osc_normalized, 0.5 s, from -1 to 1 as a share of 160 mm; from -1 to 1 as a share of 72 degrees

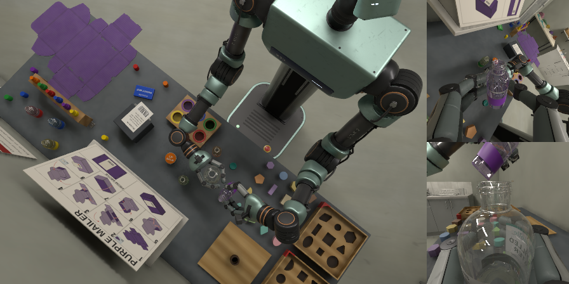R 538 17 152, 18 98 -1, 98 -18 4, 10, tips 0 -18 143, 12 9 143, -12 9 142. L 552 60 282, 11 -77 -63, -64 -54 54, 30, tips 0 23 144, 12 -24 146, -12 -24 146. Base. Camera 584 18 1303, -13 -10 -99, -62 78 0

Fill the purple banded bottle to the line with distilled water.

[-0.004, 0.000, -0.002, 0.000, 0.000, 0.000, 1.00, 0.000, 0.000, 0.000, 0.000, 0.000, 0.000, 0.000, 0.000, 0.000, 0.000, 0.000, 0.000, 0.000, 0.000, 0.000, 0.75, 0.000, 0.000, 0.000, 0.000, 0.000, 0.000, 0.000, 0.000, 0.000, 0.000, 0.000, 0.000]
